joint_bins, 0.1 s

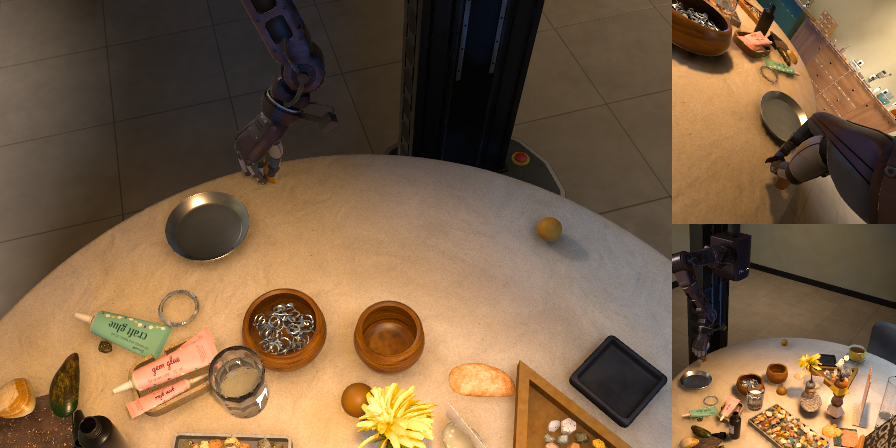R joints -13 105 -51 120 20 -53 147, 244 -502 48, 0 1 -100, 31 -95 -1, 0, tips 13 30 104, 14 44 105, 6 37 58, -8 34 52, -18 33 47. Torso joints 649. Camera 953 -529 904, -56 11 -82, 25 97 -4

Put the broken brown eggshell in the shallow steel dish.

119 128 139 111 139 140 116 0 128 128 128 128 128 128 128 128 128 128 128 128 128 128 128 128
